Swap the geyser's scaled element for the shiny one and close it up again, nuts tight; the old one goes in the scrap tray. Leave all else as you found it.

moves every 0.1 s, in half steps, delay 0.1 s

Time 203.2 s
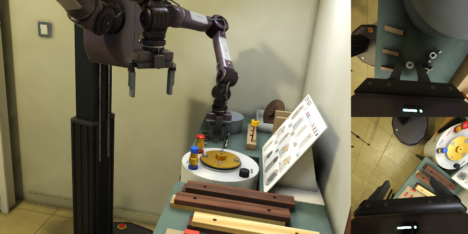C518 R486569513500600499588501547110e418488486 L556651637500600500600500496038e550530691

hold
hold
hold
hold
hold
hold
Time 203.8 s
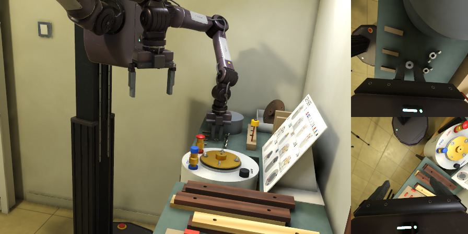C518 R486569513500600499588501547110e419488486 L556651637500600500600500496020e550530692

hold
L498474500
L499446496e497474510
L501428480e504466501
L500426458e512476484
L500444429e527488452
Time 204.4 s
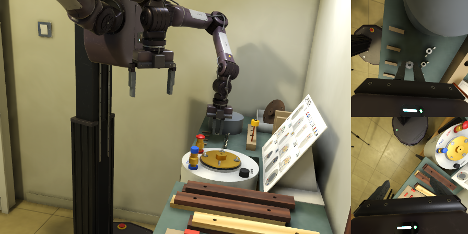C518 R486569513500600499588501547110e419488486 L556641635500600499600500496020e549525694

L501468409
L501482399
L501484397
L497486397
L492488400
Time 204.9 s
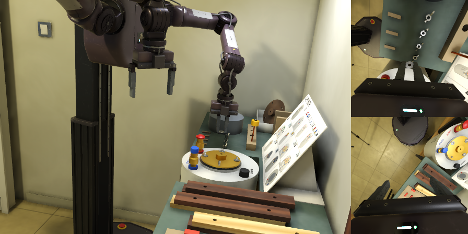C518 R486570512500600499588501547110e419488486 L557632610500600500600500496020e558525674

L486492401e510508402
L483494399e503504398
L481496400e496508400
L482498402e488512403
L480500404e480514406
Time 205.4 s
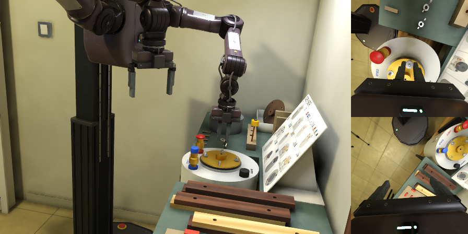C518 R486570512500600499588501547110e418488486 L554630582500600500600500496020e560527647

L479498408e474514407
L480498418e472510415
L483500428
L488508443
L492518461
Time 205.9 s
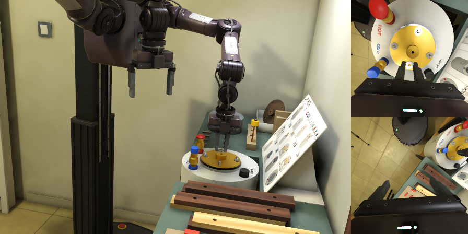C518 R486570512500600499588501547110e418488486 L549630557500600500600500496020e553530624

L495524482
L497524496
L501514504
hold
hold
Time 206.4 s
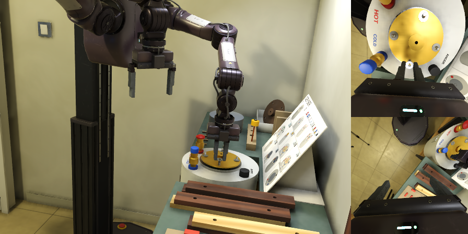C518 R486570512500600499588501547110e419488486 L548636551500600500600500496020e549534618

L498498502
L498500502
L498502502
L501506504
L501508504
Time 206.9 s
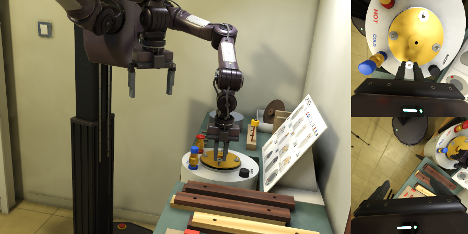C518 R486570512500600499588501547110e418488486 L548636551500600500600500496020e549534618

L498508502
L498504502
hold
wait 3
L499500504
hold
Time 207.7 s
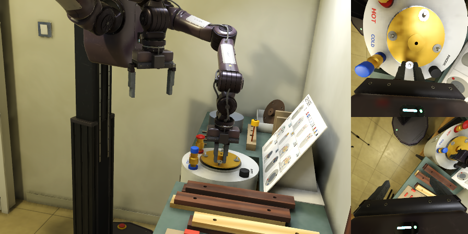C518 R486570512500600499588501547110e418488486 L548638551500600500600500496020e549535617

L499498504
hold
hold
L498506502
L498514502
L499514504
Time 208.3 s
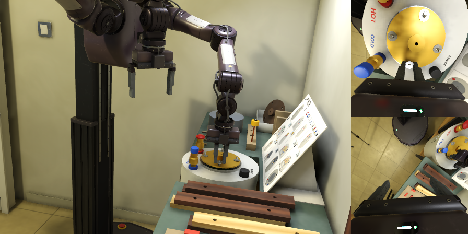C518 R486570512500600499588501547110e419488486 L548639551500600500600500496020e549535617

L501508504500500500518
hold
hold
hold
hold
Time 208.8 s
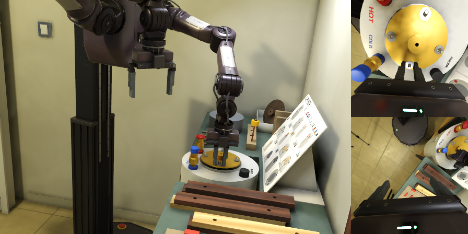C518 R486570512500600499588501547110e419488486 L548641551500600500600500496028e548537617

hold
hold
L498490502
L498478502
L498470502
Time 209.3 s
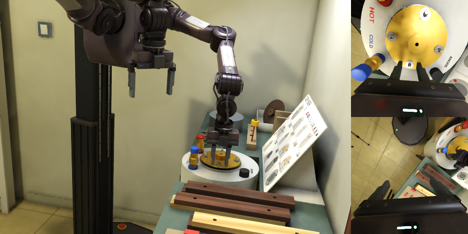C518 R486570512500600499588501547110e419488486 L548640551500600500600500496038e548536617

L499468506
L503462522500502500500
L510460541500506500500e525468535
L514474569500506500500
L520490594500506500500
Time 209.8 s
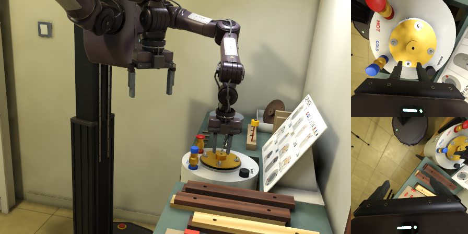C518 R486570512500600499588501547110e419488486 L550630557500600500600500493038e553530623

L523498606500508500500
L523500606500508500500
L521500604500506500500e517482588
L521500604500506500500
L523502604500508500500
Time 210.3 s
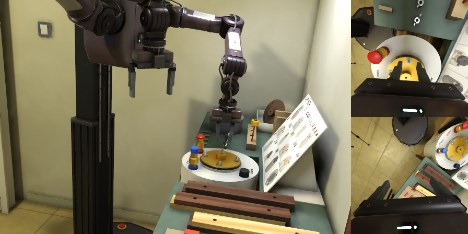C518 R486570513500600499588501547110e418488486 L556630586500600500599500487038e560526648

L523508602500508500500
L524520598502506500500
L523532588502506500500
L514546557500506500500e492510529
L503550522500504500500
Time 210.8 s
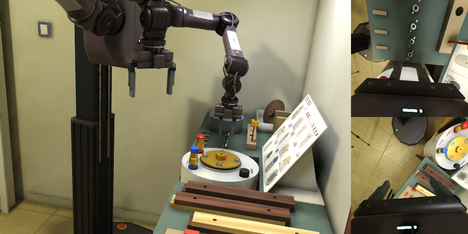C518 R486569513500600499588501547110e418488486 L562636611500600500598500480038e558525672

L499530504
L498508500
hold
hold
L498516502
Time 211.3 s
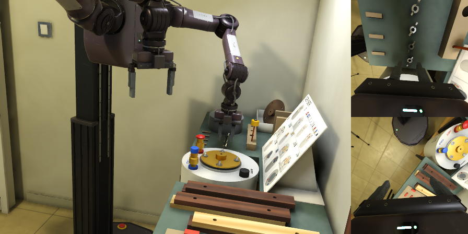C518 R486570512500600499588501547110e418488486 L562642612500600500598500479038e558528672

L500532502
L500536502
L498530502
L498520502
L498512502
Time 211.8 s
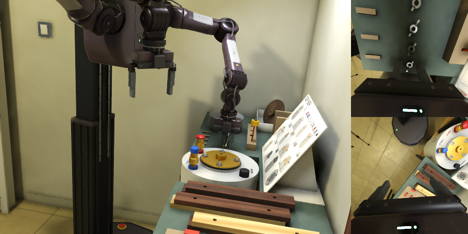C518 R486570512500600499588501547110e418488486 L562649612500600500598500479038e558532670

hold
hold
L498498502500500500462
hold
hold
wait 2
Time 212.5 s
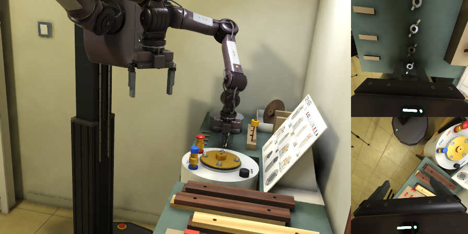C518 R486570513500600499588501547110e418488486 L562650613500600500598500479027e558533669

hold
hold
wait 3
L498476500
L498450498
L495432491500498500500e503466510
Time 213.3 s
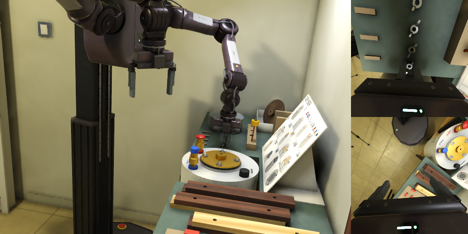C518 R486570513500600499588501547110e418488486 L562649612500600500598500479015e558532670

L489424477500492500500e506464497
L481436452500482500500e508478475
L474456433500472502500e511494448
L474474421500468502500
L480486418500470500500
